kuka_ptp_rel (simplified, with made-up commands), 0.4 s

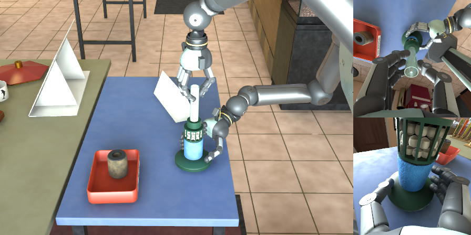R joints 3 21 -18 103 -43 -10 100, 541 0 38, 51 80 -30, 86 -48 19, 81, tips 0 -50 145, 23 49 147, 0 49 147, -23 49 146. L joints 136 -1 -136 91 -42 45 -152, 548 9 256, 1 -1 -100, -90 -44 0, 21, tips 0 19 145, 23 -13 145, 0 -20 147, -23 -12 145. Torso joints 697. Base. Camera 428 1065 822, 14 -84 -52, -99 -16 0

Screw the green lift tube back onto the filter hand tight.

R: GRIP(84.0)
L: PTP_REL {A1 1.23, A2 -1.26, A3 -2.47, A4 0.25, A5 3.90, A6 1.03, A7 -12.33}
L: GRIP(5.8)
L: SET_thumb({thumb_x 0.0, thumb_y -2.7, thumb_z -0.8})
L: SET_index({index_x 0.0, index_y 1.1, index_z 0.0})
L: SET_middle({middle_x 0.0, middle_y 1.1, middle_z 0.0})
L: SET_ring({ring_x 0.0, ring_y 0.4, ring_z 0.2})
